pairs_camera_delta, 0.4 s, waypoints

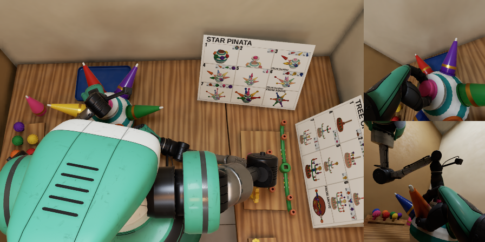R -219 70 1227, -93 4 35, -30 -63 -72, 41, tips 16 17 125, 24 71 125, 7 74 125, -10 42 56, -22 42 51. L -287 -65 1224, 0 38 92, 46 82 -34, 39, tips 12 -19 124, 24 -73 125, 6 -73 125, -10 -43 56, -22 -41 51. Base. Camera 1312, 0 -38 -92

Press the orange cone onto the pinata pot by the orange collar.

R: position x=-1 y=-2 z=+2 rotation rx=+0.0 ry=+0.1 rz=+0.0 grip=-15 thumb thumb_x=+2 thumb_y=+27 thumb_z=-6 index index_x=-2 index_y=-13 index_z=-3 middle middle_x=-1 middle_y=-12 middle_z=-3 ring ring_x=+0 ring_y=-1 ring_z=+1 little little_x=+0 little_y=+0 little_z=+0 | L: position x=+1 y=+2 z=+4 rotation rx=-0.4 ry=-0.2 rz=-0.7 grip=-15 thumb thumb_x=+16 thumb_y=-28 thumb_z=-8 index index_x=-3 index_y=+16 index_z=-4 middle middle_x=+0 middle_y=+12 middle_z=-3 ring ring_x=+0 ring_y=+1 ring_z=+0 little little_x=+0 little_y=+0 little_z=+0 | base forward=+0 left=+0 turn_left=+0.0
